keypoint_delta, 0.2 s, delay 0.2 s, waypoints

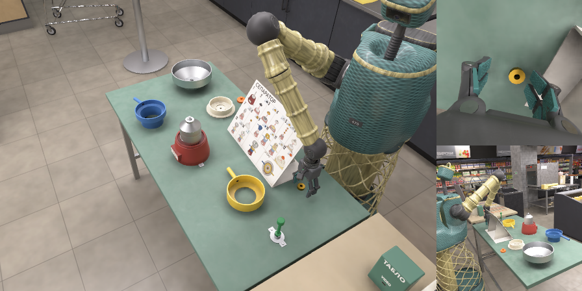R 374 1160 909, 0 100 0, -50 0 87, 78. Base. Camera 1192, 0 71 70, 100 0 0

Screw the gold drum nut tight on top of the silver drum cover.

R500509501500500499500500499 B500500500
